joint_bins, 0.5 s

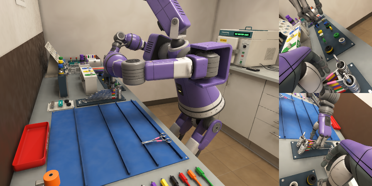R joints -46 64 91 115 116 -81 -44, 298 -436 167, 0 0 -100, 71 70 0, 28, tips 15 25 125, 24 68 125, 6 68 125, -10 40 66. L joints 112 -7 -92 85 86 -52 4, 367 -269 74, -4 0 -100, -2 100 1, 32, tips 15 -23 124, 24 -70 126, 7 -70 126, -10 -40 65. Torso joints 426. Base. Camera 620 762 462, -37 -85 -37, -92 39 3

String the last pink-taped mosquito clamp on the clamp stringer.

128 128 129 128 128 127 129 75 128 128 128 128 128 128 128 128 128 128 128 128 138 154 132 163 132 124 136 86 128 128 128 128 128 128 128 128 128 128 128 128 127 128 128 128
